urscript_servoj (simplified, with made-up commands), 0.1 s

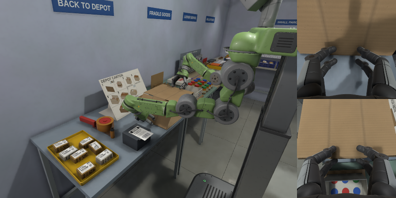R joints 22 -8 91 28 107 -160 69, 508 -224 158, 5 56 -83, 100 -8 0, 50, tips 18 -33 146, 18 33 146, -18 33 146, -18 -33 146. L joints 14 2 72 14 85 -126 29, 536 147 27, -5 -67 -74, -100 7 0, 51, tips 19 34 147, 18 -33 147, -18 -33 147, -18 33 147. Torso joints 652. Base. Camera 13 942 614, 50 -76 -41, -83 -56 3
right: servoj([0.3796, -0.1357, 1.5896, 0.4952, 1.8760, -2.7943, 1.2068])
right: rq_move(154)
right: set_thumb([0.018, -0.033, 0.146])
right: set_index([0.018, 0.033, 0.146])
right: set_middle([-0.018, 0.033, 0.146])
right: set_ring([-0.018, -0.033, 0.146])
left: servoj([0.2478, 0.0302, 1.2628, 0.2516, 1.4791, -2.1957, 0.5110])
left: rq_move(152)
left: set_thumb([0.019, 0.034, 0.147])
left: set_index([0.018, -0.033, 0.147])
left: set_middle([-0.018, -0.033, 0.147])
left: set_ring([-0.018, 0.033, 0.147])
set_torso([0.652])
set_base([0.000, 0.000, 0.0000])

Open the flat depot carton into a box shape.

right: servoj([0.3867, -0.1295, 1.6026, 0.4628, 1.9066, -2.7888, 1.2081])
right: rq_move(151)
right: set_thumb([0.019, -0.034, 0.147])
right: set_index([0.018, 0.034, 0.147])
right: set_middle([-0.018, 0.035, 0.147])
right: set_ring([-0.018, -0.034, 0.146])
left: servoj([0.2350, 0.0131, 1.2750, 0.2587, 1.4748, -2.1862, 0.5166])
left: rq_move(154)
set_base([0.000, 0.000, -0.0002])
